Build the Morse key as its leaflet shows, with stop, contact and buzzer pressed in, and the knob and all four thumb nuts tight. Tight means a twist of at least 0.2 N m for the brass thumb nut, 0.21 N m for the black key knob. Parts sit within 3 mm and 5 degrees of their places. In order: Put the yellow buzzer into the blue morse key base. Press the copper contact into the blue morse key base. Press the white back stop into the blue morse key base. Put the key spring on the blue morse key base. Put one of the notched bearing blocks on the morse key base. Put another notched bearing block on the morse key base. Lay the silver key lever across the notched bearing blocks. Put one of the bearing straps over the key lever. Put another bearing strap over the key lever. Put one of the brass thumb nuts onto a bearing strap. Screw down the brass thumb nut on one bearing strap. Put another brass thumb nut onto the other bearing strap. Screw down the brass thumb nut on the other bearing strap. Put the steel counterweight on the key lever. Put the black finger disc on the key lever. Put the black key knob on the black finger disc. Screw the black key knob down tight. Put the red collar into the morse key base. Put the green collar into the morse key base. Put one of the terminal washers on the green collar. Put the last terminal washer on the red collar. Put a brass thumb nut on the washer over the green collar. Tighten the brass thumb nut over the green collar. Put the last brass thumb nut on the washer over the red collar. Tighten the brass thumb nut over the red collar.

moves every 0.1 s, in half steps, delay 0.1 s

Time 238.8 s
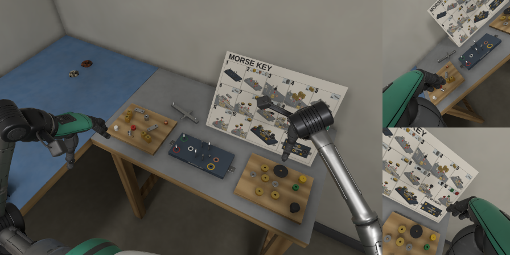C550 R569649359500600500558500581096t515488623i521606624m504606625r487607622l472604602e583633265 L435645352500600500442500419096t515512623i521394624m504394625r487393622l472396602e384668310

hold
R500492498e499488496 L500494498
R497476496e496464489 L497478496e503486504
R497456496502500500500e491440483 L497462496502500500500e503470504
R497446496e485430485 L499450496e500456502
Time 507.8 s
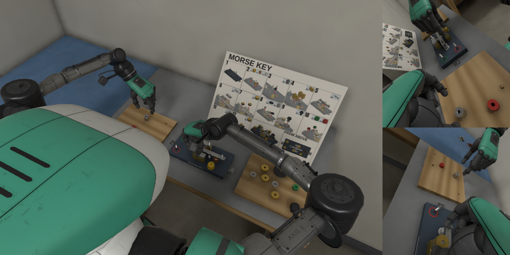C550 R503696389500600500429500570022t517520625i515571625m507543574r490540566l479539559e570631307 L456695435500600500412500548032t515485624i515421626m506456574r490460566l479461559e386636386

R503498501t496504499
hold
Rt496504499
Rt496504500
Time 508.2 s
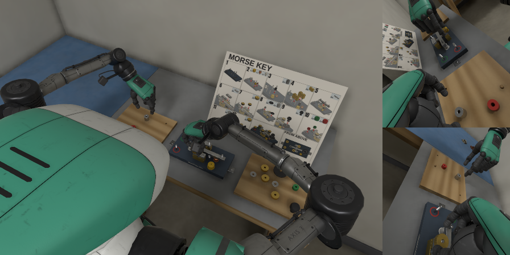C550 R503696389499600500429500570021t516521624i515571625m507543574r490540566l479539559e570631307 L456695435500600500412500548032t515485624i515421626m506456574r490460566l479461559e386636386

Rt496505500
hold
R498500501
Rt499506499
Rt501503499i500496500
Rt501502499
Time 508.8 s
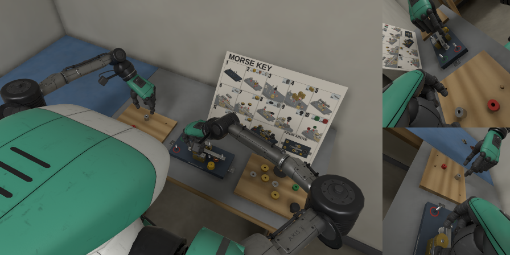C550 R503696389500600500429500570020t514521625i515571625m507543574r490540566l479539559e570631307 L456695435500600500412500548032t515485624i515420626m506456574r490460566l479461559e386636386

R498500501t501502500i500495500
R499500498t501501500i500495500
Ri500495500
Ri500495500
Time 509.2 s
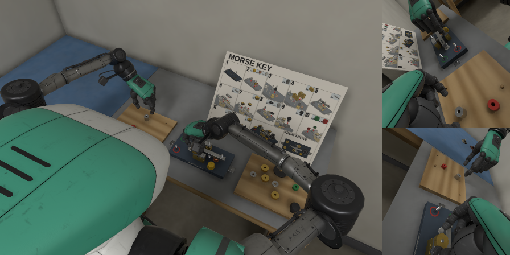C550 R503696389500600500429500570018t515521625i515564625m507543574r490540566l479539559e570631307 L456695435500600500412500548032t515485624i515421626m506456574r490460566l479461559e386636386

Rt500501500i500495500
Ri500495500
Ri500495500
Ri501495500
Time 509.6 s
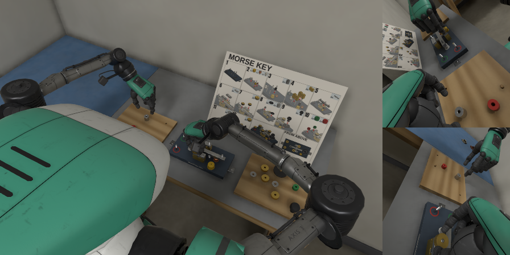C550 R503696389500600500429500570015t515520625i516558626m507543574r490540566l479539559e570631307 L456695435500600500412500548032t515485624i515421626m506456574r490460566l479461559e386636386

Ri501494500
Rt501507499i501496498
R500500500t501511498i501492496m500500497r500500497l500501498
Rt502515497i502489495l500500497
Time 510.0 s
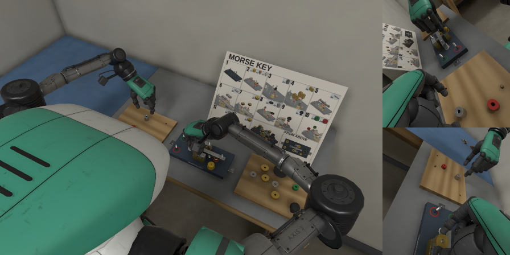C550 R503696389500600500429500570013t515521624i516556625m507543573r490540565l479539559e570631307 L456695435500600500412500548032t515485624i515421626m506456574r490460566l479461559e386636386

Rt501514497m500500497r500500497
Rm500500497r500500497l501500498
Rt501511498i501492497m500500497r500500497l501501498
Rt501508499i500495499m500500497r500500497l500501498
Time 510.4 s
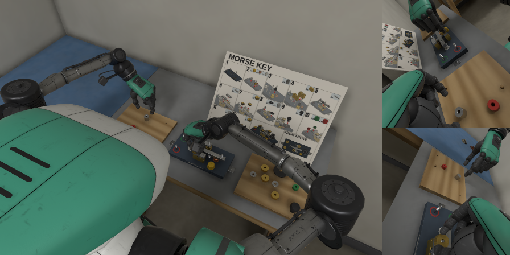C550 R503695389500600500429500570011t515523624i517554625m507543569r490540561l479539555e570631307 L456695435500600500412500548032t515485624i515421626m506456574r490460566l479461559e386636386

Ri500496499m500500497r500501498
R502500499m500501498
hold
Rt500508498i501494498m500500501
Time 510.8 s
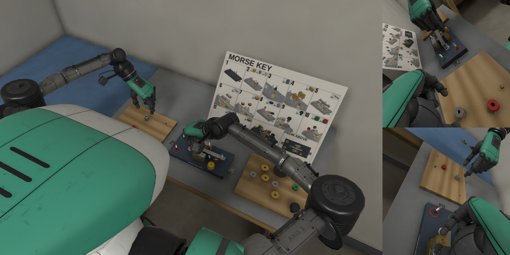C550 R503695389500600500429500570007t516526624i517553624m507544566r490541559l479540554e570631306 L456695435500600500412500548032t515485624i515421626m506456574r490460566l479461559e386636386

Rt500508498i501494498m500500501
Rt500508499i501494498m499500500l500501499
R500502500t500508499i501493498m500500498r500501499
Rt500509498i501492497r500501498l500501498
R500502500t501510497i502490496m500501498
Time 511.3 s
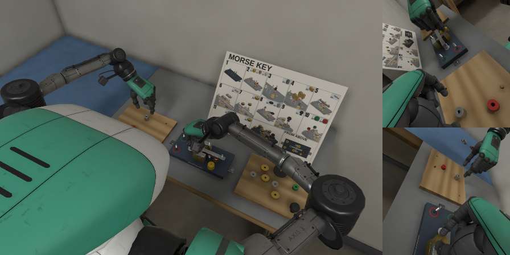C550 R503695389500600500429500570004t516529624i517552625m507544566r490542558l478541553e570630307 L456695435500600500412500548032t515485624i515421626m506456574r490460566l479461559e386636386

Rm500501498r499501498
Rm500501498l500500499
R499500498
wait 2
R499500498500502500500
R499500498500512500500
R499500498500520500500
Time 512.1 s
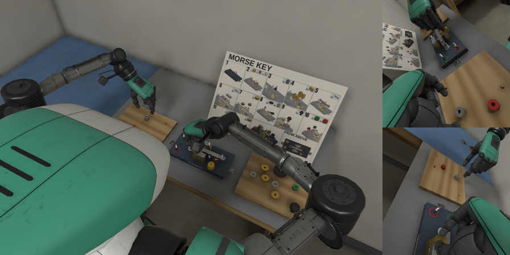C550 R503695389500600500430500571004t516529624i517552625m507545563r490543557l478541551e571630306 L456695435500600500412500548032t515485624i515421626m506456574r490460566l479461559e386636386

R499500498500522500500
R499500498500522500500
R499500498500522500500
R499500498500522500500
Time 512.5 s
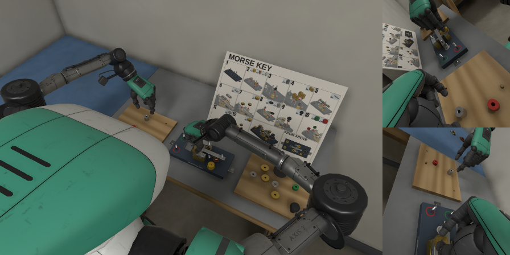C550 R503695389499600500442499582004t513529623i517552625m507545563r490543557l478541551e571628306 L456695435500600500412500548032t515485624i515421626m506456574r490460566l479461559e386636386

R499500498500522500500
R501500497498522501500
R501500497498522501500
R500500500500522500500
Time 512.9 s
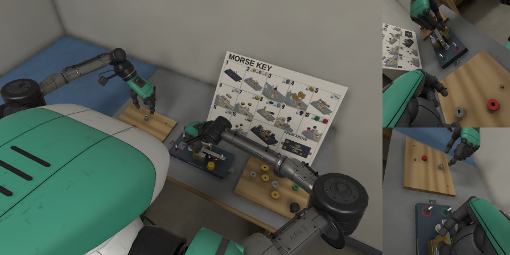C550 R503695389499600500456500590003t512530623i517552625m507545563r490543557l478541551e571628306 L456695435500600500412500548032t515485624i515421626m506456574r490460566l479461559e386636386

R500500500499522498500
R502500499500492500500m500500499r500501499l500501499
Rt501503500
hold
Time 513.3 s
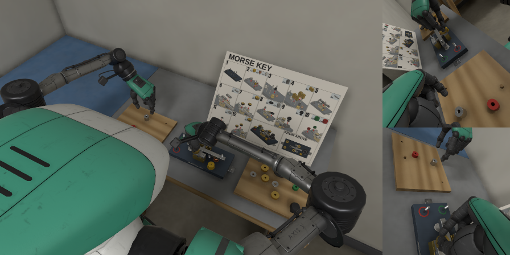C550 R503695389499600500459500591000t516538621i518551624m507545563r490543556l478542551e571629306 L456695435500600500412500548032t515485624i515421626m506456574r490460566l479461559e386636386

R503498496
hold
R499498498t500499500i501493497m500500501l500499501
Rt499494501i499503499m500500503r500500503l501498503
Rt499488502i498515501m500497508r501496506l501498506
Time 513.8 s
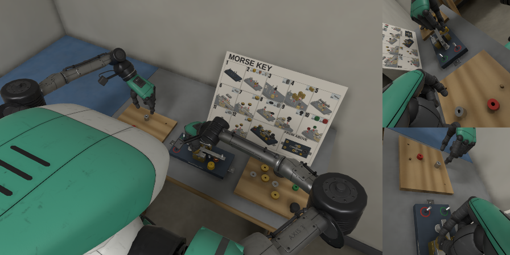C550 R503695389499600500459500591000t516537622i518550624m507545563r490543556l478542551e571629306 L456695435500600500412500548032t515485624i515421626m506456574r490460566l479461559e386636386

R502500499t499487502i497522502m500499507r500497508
Rt500488502
Rt500494501m500500502r500500504l500500502
Ri500502500m500500502
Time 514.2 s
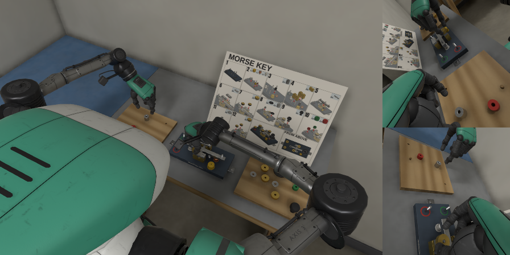C550 R503695389499600500459500591019t515523624i515570625m507544571r490540564l478540557e571629306 L456695435500600500412500548032t515485624i515421626m506456574r490460566l479461559e386636386

Rt500501500m500500502l500500502
Rt500501500m499500502
Rm499500502l501499502
Rl501499501
Rm500500501
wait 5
R500498500500494500500
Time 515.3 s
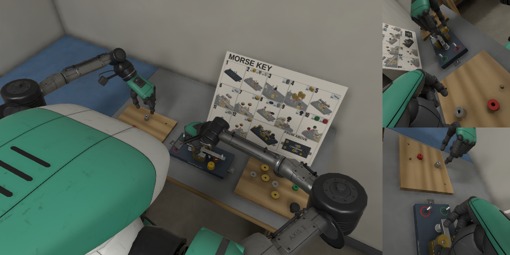C550 R503695389499600500458500591019t515523624i515571625m506543574r490540566l479539560e571629306 L456695435500600500412500548032t515485624i515421626m506456574r490460566l479461559e386636386

R500498500500480500500
R503500501500470500500
R503500501500466500500
R501500502500466500500
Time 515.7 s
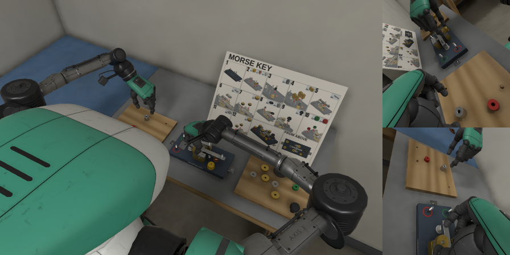C550 R503695389499600500444500583019t515523624i515571625m506543574r490540566l479539560e571629306 L456695435500600500412500548032t515485624i515421626m506456574r490460566l479461559e386636386

R500498500500466500500
R500498500501472502500
R500500500
R500500500500496500500
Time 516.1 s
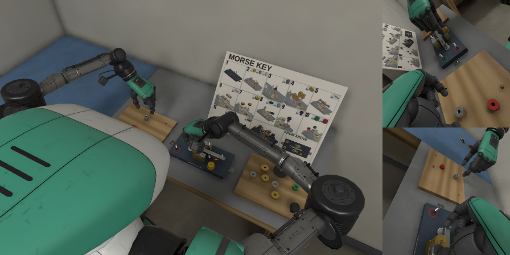C550 R503695389499600500428499569019t515523624i515571625m506543574r490540566l479539560e570632307 L456695435500600500412500548032t515485624i515420626m506456574r490460566l479461559e386636386

R500500500
hold
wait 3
Rt500505500i500496500
hold
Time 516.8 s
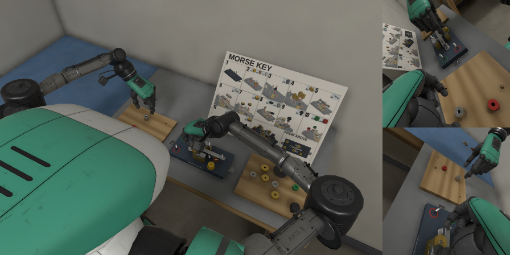C550 R503695389499600500427499569019t515523624i515571625m506543574r490540566l479539560e570632307 L456695435500600500412500548032t515485624i515421626m506456574r490460566l479461559e386636386

Rt500505500i500496500
Rt500505500i500495500
Rt500505500
Rt500505500i500495500
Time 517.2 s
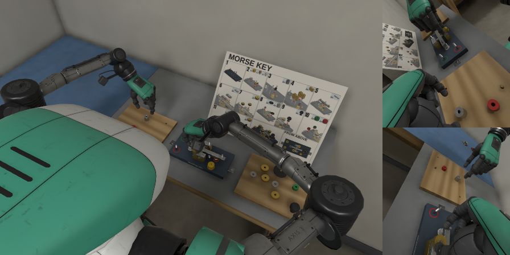C550 R503694389499600500427500569012t515527625i515566625m506543574r490540566l479539560e570632307 L456695435500600500412500548032t515485624i515421626m506456574r490460566l479461559e386636386

Rt500501500i500495500
Rt500500499i500495500
R500500500i500495500
Ri500495500
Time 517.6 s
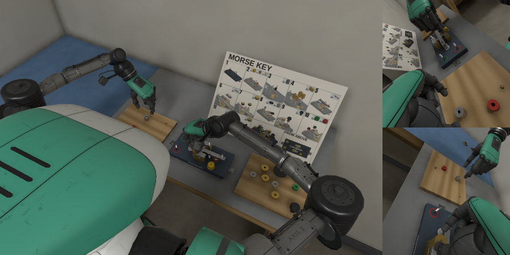C550 R503694389499600500427500569009t515527625i516560626m506543574r490540566l479539560e570632307 L456695435500600500412500548032t515485624i515421626m506456574r490460566l479461559e386636386

Ri501495500
Ri501494500
Ri501494499
Rt501508499i501493498m500500499l500500499
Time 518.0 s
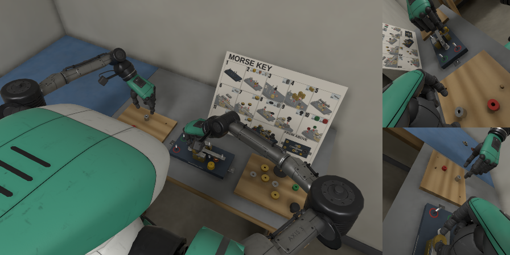C550 R503694389499600500427500569006t515527624i516554626m506543574r490540566l479539560e570632307 L456695435500600500412500548032t515485624i515421626m506456574r490460566l479461559e386636386

Rt502518495i503485493m500500497r500500498l500500498
Rt503527491i504479489r500500497l500500497
Rt503529489i503481488m500500497r500500497
R496498502i502488492m500500497r500500497l501501497
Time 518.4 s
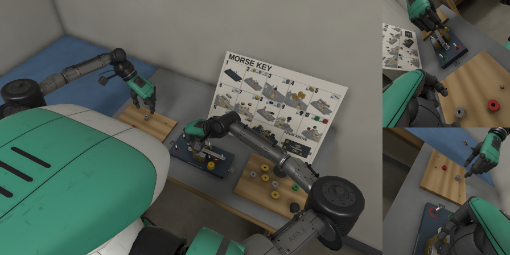C550 R504695389499600499427500569000t515531624i519540620m506543571r490540563l479539557e570632306 L457695435500600500412500548032t515485624i515421626m506456574r490460566l479461559e386636386

R497498504i502489493m500500497r500500497
R499498503m500500497r500500497l501501498
Rt500501501i498511506m500500505r500500505l500499504
Rt501512498i499505502m500500505r500500504l500499504
